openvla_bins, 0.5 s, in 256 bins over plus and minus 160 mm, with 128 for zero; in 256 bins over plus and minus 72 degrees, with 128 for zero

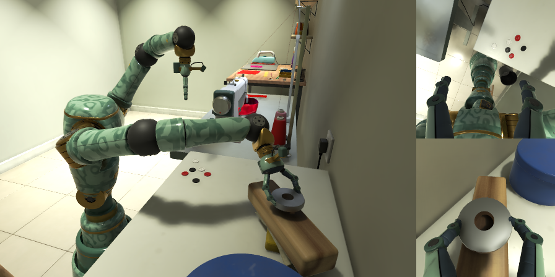R 164 124 521, 31 87 -38, -91 16 -37, 52, tips 0 -33 96, 0 30 97. L -73 -148 821, 0 92 40, 7 40 -91, 83, tips 0 50 96, 0 -49 97. Camera 1365, 0 -92 -40

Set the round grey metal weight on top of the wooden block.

127 142 133 128 128 128 114 128 128 128 128 128 128 128 128 128 128 128 128 255 128 128 128 128 128 128
